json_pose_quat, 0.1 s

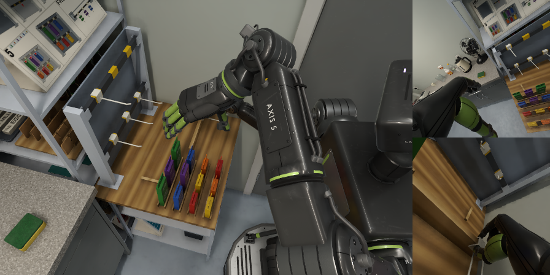R 415 -547 65, 10 -35 -93, 95 -23 19, 7, tips 15 30 124, 16 61 126, 6 43 72, -10 40 63, -21 40 57. L 422 -67 582, 0 0 -100, -100 0 0, 96, tips 15 12 123, 21 -106 124, 4 -106 125, -13 -107 122, -28 -104 102. Base. Camera 418 304 1044, -2 -59 -80, -100 -2 4
{"right": {"position": [0.415, -0.547, 0.065], "rotation": [0.174, 0.783, 0.594, -0.065], "gripper": 0.007, "thumb": [0.015, 0.030, 0.124], "index": [0.016, 0.061, 0.126], "middle": [0.006, 0.043, 0.072], "ring": [-0.010, 0.040, 0.063], "little": [-0.021, 0.040, 0.057]}, "left": {"position": [0.422, -0.067, 0.582], "rotation": [0.000, -0.707, 0.707, 0.002], "gripper": 0.096, "thumb": [0.015, 0.012, 0.123], "index": [0.021, -0.106, 0.124], "middle": [0.004, -0.106, 0.125], "ring": [-0.013, -0.107, 0.122], "little": [-0.028, -0.104, 0.102]}, "base": [0.000, 0.000, 0.000]}

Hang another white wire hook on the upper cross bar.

{"right": {"position": [0.415, -0.546, 0.087], "gripper": 0.000, "thumb": [0.016, 0.044, 0.121], "index": [0.018, 0.048, 0.121], "middle": [0.006, 0.043, 0.069], "ring": [-0.010, 0.040, 0.060], "little": [-0.021, 0.040, 0.055]}, "left": {"position": [0.422, -0.066, 0.583]}}
